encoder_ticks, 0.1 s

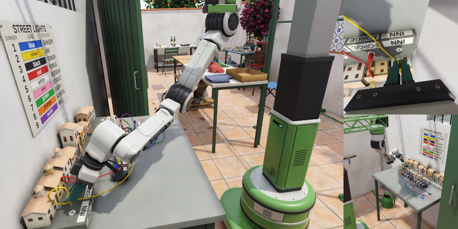R joints -28 39 -34 53 -9 -65 57, 919 382 97, 58 6 -81, -10 99 0, 11. Torso joints 592. Base. Camera 681 929 562, -12 -92 -38, -99 15 -3
1726,2487,1658,2653,1950,1309,2694,11,592,0,0,2048

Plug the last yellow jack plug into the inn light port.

1717,2496,1655,2599,1948,1350,2715,0,592,0,0,2048
